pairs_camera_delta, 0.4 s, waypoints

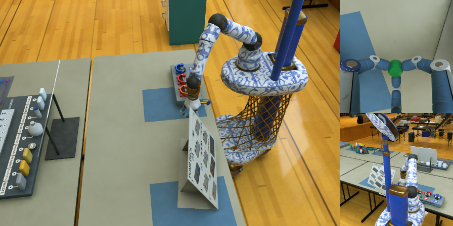R 127 25 1771, 1 74 67, -55 56 -62, 22, tips 0 -21 132, 16 9 132, -16 9 132. Base. Camera 2166, -1 -69 -73

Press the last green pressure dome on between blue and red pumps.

position x=+50 y=-112 z=+79 rotation rx=+1.3 ry=+13.2 rz=+12.8 grip=-15 thumb thumb_x=+0 thumb_y=+11 thumb_z=-6 index index_x=-15 index_y=-9 index_z=-11 middle middle_x=+15 middle_y=-8 middle_z=-11 | base forward=+0 left=+0 turn_left=+0.0
